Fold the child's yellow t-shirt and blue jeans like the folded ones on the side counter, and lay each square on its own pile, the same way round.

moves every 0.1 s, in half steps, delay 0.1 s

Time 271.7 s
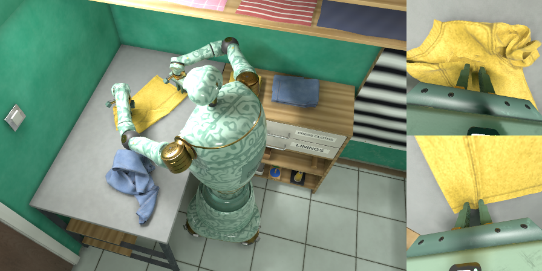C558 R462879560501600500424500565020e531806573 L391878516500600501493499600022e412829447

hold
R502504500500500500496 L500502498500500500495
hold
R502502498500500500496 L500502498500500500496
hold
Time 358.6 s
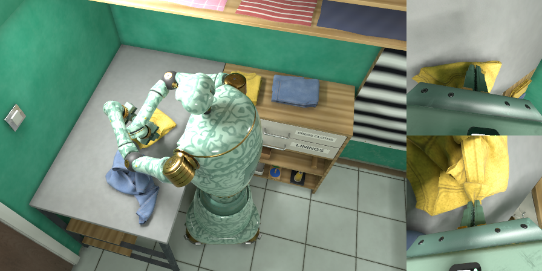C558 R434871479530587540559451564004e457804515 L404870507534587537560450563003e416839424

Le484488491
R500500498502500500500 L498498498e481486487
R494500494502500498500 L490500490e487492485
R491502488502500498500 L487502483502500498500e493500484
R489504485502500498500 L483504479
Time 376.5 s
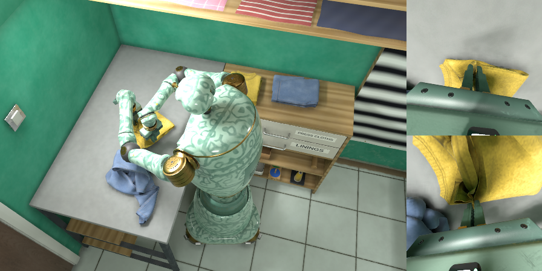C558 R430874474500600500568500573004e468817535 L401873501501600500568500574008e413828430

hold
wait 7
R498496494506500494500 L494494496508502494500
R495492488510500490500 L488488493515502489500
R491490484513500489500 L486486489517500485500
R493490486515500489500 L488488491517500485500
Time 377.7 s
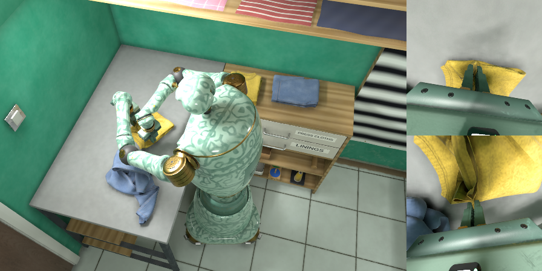C558 R429872472506600507568491573004e464814529 L398872499508599508568489573008e411830426

R493496486515500487500 L486494491519500483500
R491502484513500487500 L483500487521500483500
R489504481513500489500 L483504485521500481500
R489502483513500489500 L485504487519500481500
R491504486513500489500 L488506489517500485500
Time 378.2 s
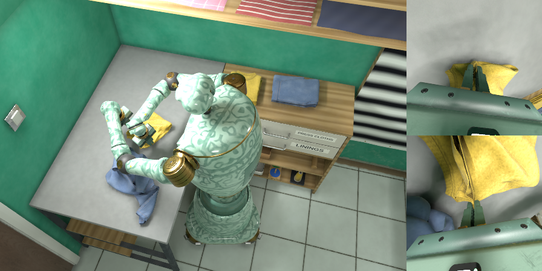C558 R426873468518596519566474570004e458809515 L394872496524593526564464568008e409835417

R493508488510500490500 L490508492512500491500
R494508492510500492500 L492508492510500492500
R494506492510500492500 L492508494510500490500
R496504494 L496504496
hold
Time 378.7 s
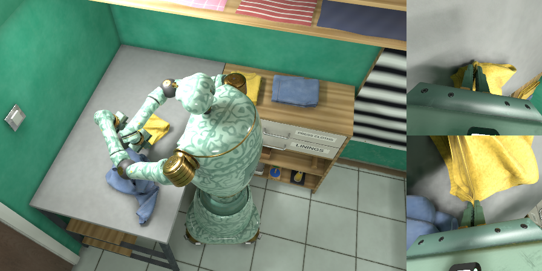C558 R424874465525593528564462567004e455808505 L392874494532588535560453564008e410838413

hold
hold
hold
hold
hold
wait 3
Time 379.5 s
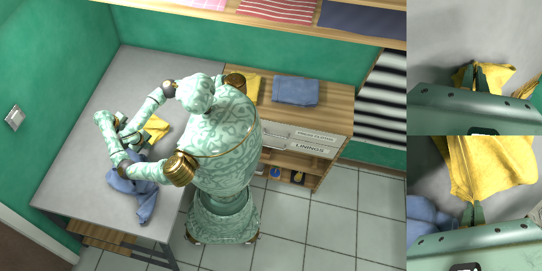C558 R424874466525593527564463568004e455808505 L392874494532588535560453564008e410838413

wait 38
Le488488491
Le477476485
Le475470483
R502500500500500498500 Le481474487
R506500504504500494500 L506500502504500496500
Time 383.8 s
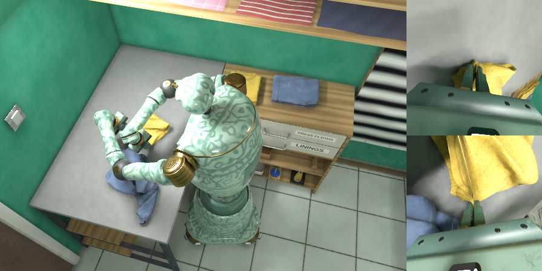C558 R424875466526593527563462568004e455808505 L392874495532588535560453564008e405832410

R510502506510500490500 L510502506508500490500
R510502508513500489500 L510500508511500488500
R510502508511498488500 L510500510510500490500
R510500510511498488500 L512500511510500490500e500504496
R510500510513500489500 L512500511510500490500e498500494
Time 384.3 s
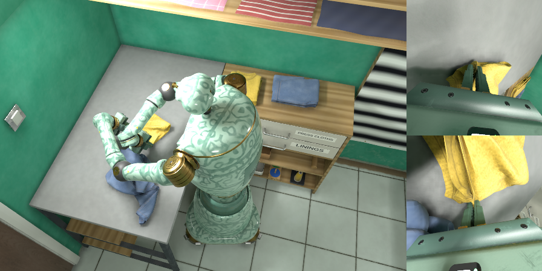C558 R426875468534586536558450564004e454806499 L395874497539582542556442560008e406834410

R510500510512500491500e501514480 L510502508510500490500e500502496
R510502508510500490500e505528486 L510502508508500490500e502504498
R508502504506500494500e502520490 Le500502498
L504498502502500498500
hold
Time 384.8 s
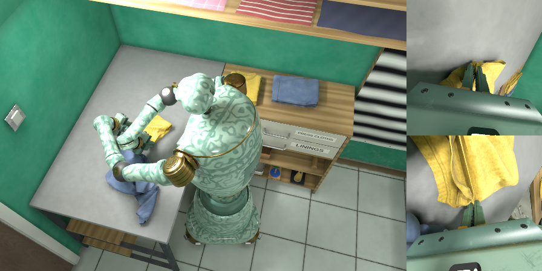C558 R428876470540581543555441560004e455810495 L396875499544577547552436556008e406834409

hold
hold
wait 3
R500498500500500500508 L502500500498500502500
R500496500498500502519 L502500498498500504514
R500496500496502504500 L500498498498500504500
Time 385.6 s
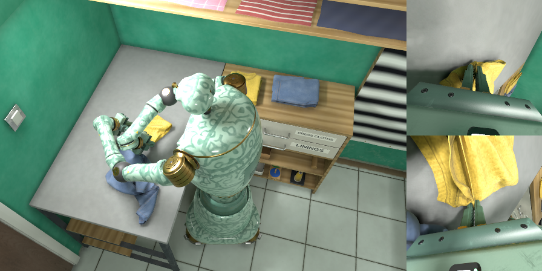C558 R428875470540581543555442560022e455810496 L396875498543577546553437557008e406834409

R498496498496502504500e501490512 L498496498496500506500
R494488492490500510500e499484524 L492486492487500511500
R489474485481500519500e500486544 L487476483481500517500
R485468485477500523500 L483472479479500519500
R487468487477500521503 L485472481479500519497
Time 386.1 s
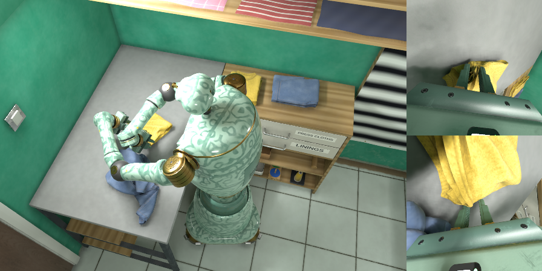C558 R426872468531589533561455565023e455807505 L394871496535586538559449563022e403828409

R500468492479500517500 L495470486479500519500
R514466501483500515500 L506468490481500517500
R522464507487500513500 L512466495483500515500
R524464507487500511505 L512466495483500515496
R522464505487500511500 L512466495483500515500
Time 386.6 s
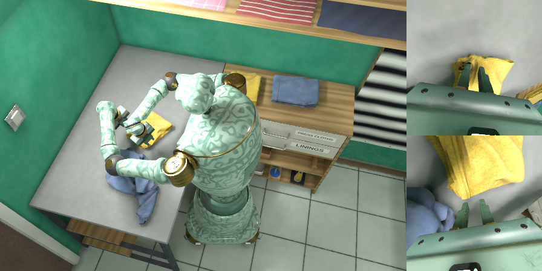C558 R428862467516597518566476571031e458806520 L394863493520596522565471570015e400819412

R524466507487500511500 L514468495483500515497
R541474514490500508500 L520476495485502513500
R559484521492500506505 L528484495490502510497
R565490525494500506500 L532488493492500508500
R567490525494500506504 L532486493492500508500
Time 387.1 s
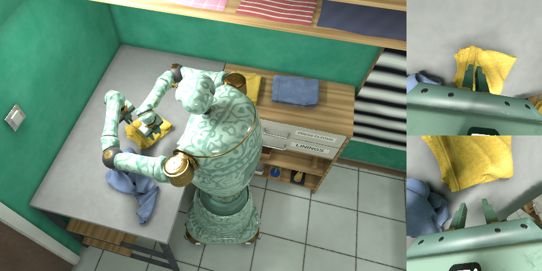C558 R439856471507600507568490573036e465808534 L399857492508599509568488572007e399812415

R567488525494500504500 L532488493492500506500
R569488525494500504500 L530488495492500508493
R569490525494500504500 L532488495492500508500
R563490523494500504500e538518538 L530488495492500506500
R539494514 L518492495494500504500
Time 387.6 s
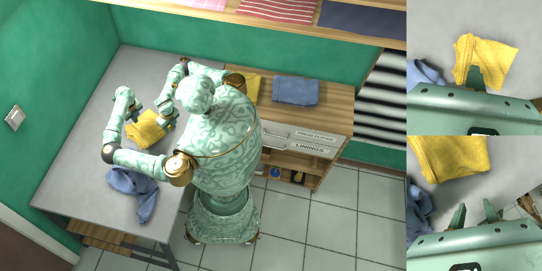C558 R457852478501600501568499573040e476812546 L408853490501600502568498573000e399806419

R514498505500500500503
hold
hold
hold
hold
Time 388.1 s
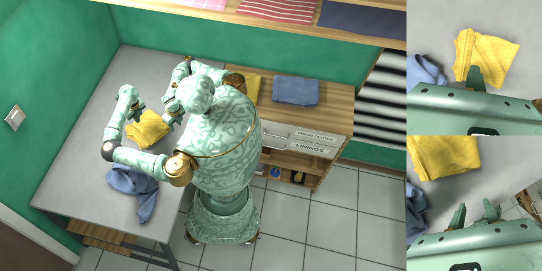C558 R460852479500600500568500573040e477812547 L409853490500600500568500573000e399805419

hold
hold
hold
B500499496
B502497484
B503495466
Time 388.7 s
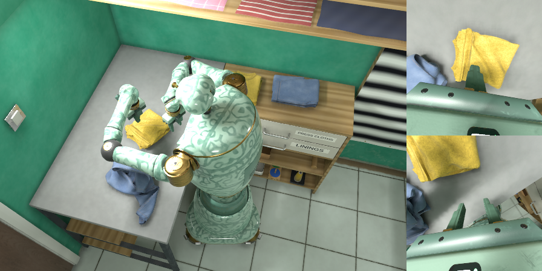C558 R461852480500600500569500572043e479812548 L410853492500600500570500572000e399805422

B504492451
B505490440
B506489435
B506489435
B505490442
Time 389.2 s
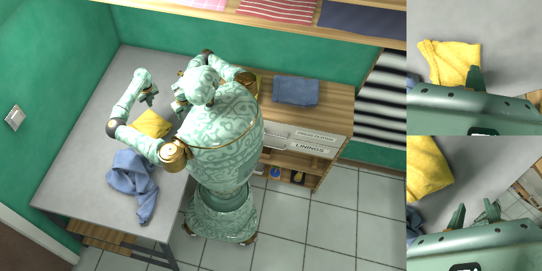C558 R474852498500600500583500555043e506812561 L427853521500600500584500555000e400805455

B504492452
B502494467
B501497484
hold
hold
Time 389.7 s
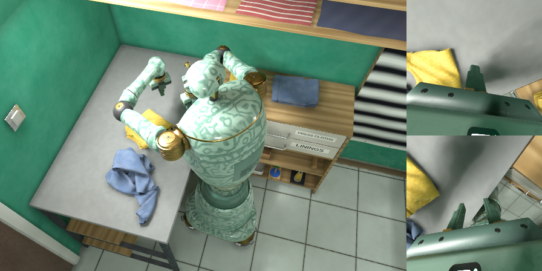C558 R482852506500600500589500546043e520812564 L438853533499600500589500546000e404805470

hold
hold
R488508499494494510500 L494506498494494510510
R472516497487490519503 L486516495485490519516
R468520499483488523500 L486518497483488521500
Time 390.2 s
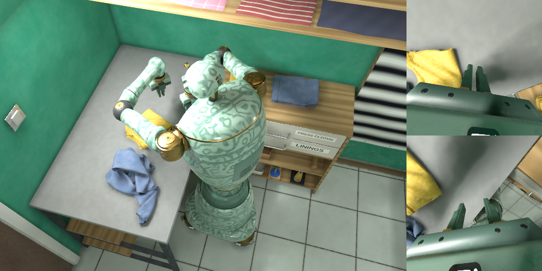C558 R478854505494600495587508549046e523816565 L436855533493600495587509549016e406803472

R468520499483488523500 L486518497483488521508
R466518496483488523500 L484516497483488523500
R466518496483488523505 L484518495483488523508
R468518499485488523500 L486516495485488523500
R470518499485488523500 L486516495485488521508
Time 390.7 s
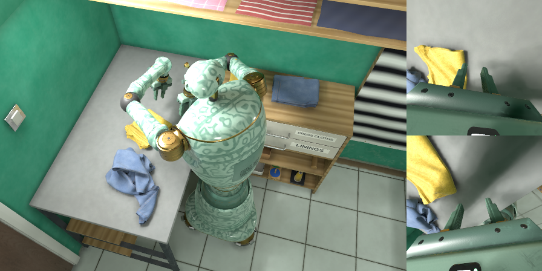C558 R469859505475594477576534556051e534828564 L432860532474594477576534555032e414800480

R468518497483488523500 L484516495483488521500
R468518497483488523504 L486514497483488523508
R470516499483488523500 L488514497485488523500
R470516497483490521500 L488514495485488521508
R470516497483488523500 L486516495483488521500
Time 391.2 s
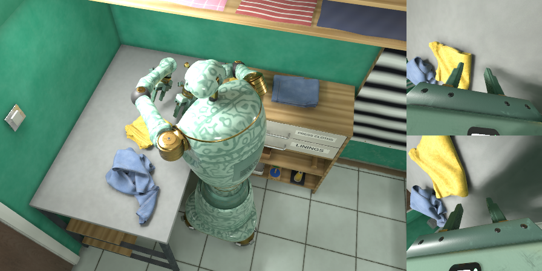C558 R461864504460582459560557556055e543839560 L428864531460582459560557556056e426800488

R472514497485488521500 L486514497485488521500
R484508499491494514500 L494506498491494514500
R494502498
hold
L500500500
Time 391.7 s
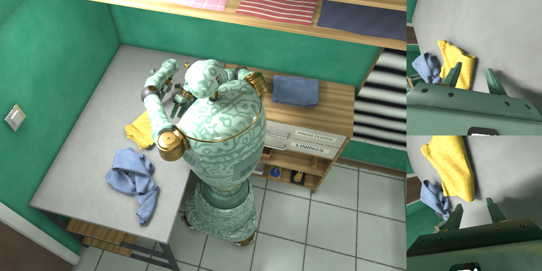C558 R457867504454574451551567554055e546843557 L426866531454574451551567554056e434803491

hold
hold
R494508492494500506497 L494506492494500506497
R489516485487500511495 L489514485487500511500
R487518485485500513500 L487518483485500515496
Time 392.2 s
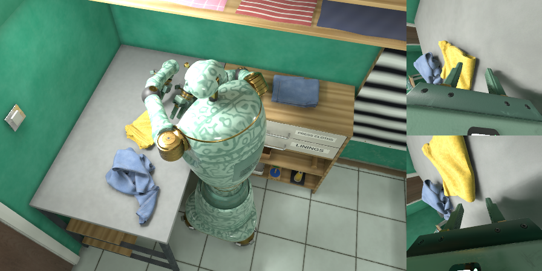C558 R455868502451570448548571551050e548846555 L425868529452570448548571551053e436805491

R487516485485500513496 L487518481485500515493
R487518485485500513500 L487518481487500513500
R487516483487500513500 L487516483487500513500
R485510483492500510500 L485510483492500510500
R483504481 L485504481
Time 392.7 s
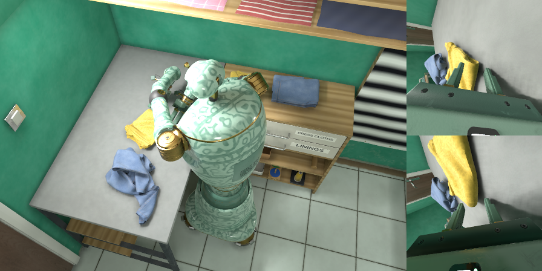C558 R451873498444557440539582542046e551853549 L421872525444557440539582542046e442812492

R481502479 L481502479
R481502479 L481502479500500500497
R483502479 L481502479
R485502481500500500487 L481502479500500500489
R489500487 L487502487
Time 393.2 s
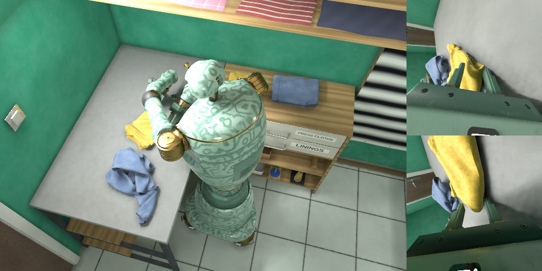C558 R447873493444557440539582542035e546855546 L416873519444557440539582542033e433809489

R492500494500500500486 L494500494500498500490
R496500494 L498500498500498500490
R496498494500500500497 L498500498500500500497
L498502498
hold
